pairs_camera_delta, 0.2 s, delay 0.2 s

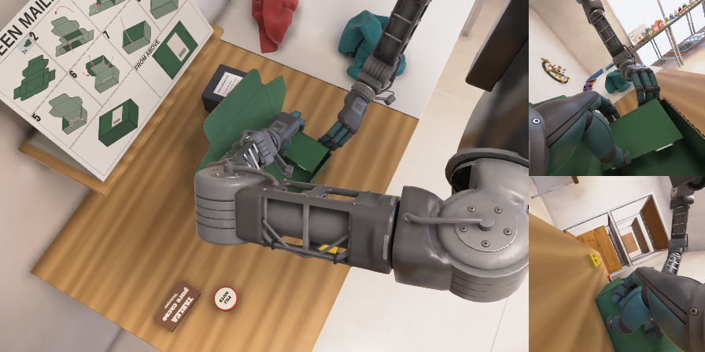R 171 -90 1242, -61 58 54, -16 58 -80, 25, tips 15 27 124, 21 67 125, 4 67 125, -13 68 122. L 68 -93 1207, 16 22 96, -47 88 -12, 62, tips 14 -10 125, 23 -86 126, 6 -87 125, -10 -40 64. Base. Camera 1138, -4 -42 -91

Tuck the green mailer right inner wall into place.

R: position x=+0 y=+1 z=+0 rotation rx=+0.0 ry=+0.1 rz=+0.0 grip=+1 thumb thumb_x=+0 thumb_y=+0 thumb_z=+0 index index_x=+0 index_y=+0 index_z=+0 middle middle_x=+0 middle_y=+1 middle_z=+0 ring ring_x=+1 ring_y=-1 ring_z=+0 | L: position x=+14 y=+13 z=+32 rotation rx=-7.5 ry=-3.2 rz=+1.9 grip=-25 thumb thumb_x=+2 thumb_y=-15 thumb_z=-1 index index_x=+0 index_y=+7 index_z=+0 middle middle_x=+0 middle_y=+9 middle_z=-1 ring ring_x=+0 ring_y=-1 ring_z=-3 | base forward=+0 left=+0 turn_left=+0.0
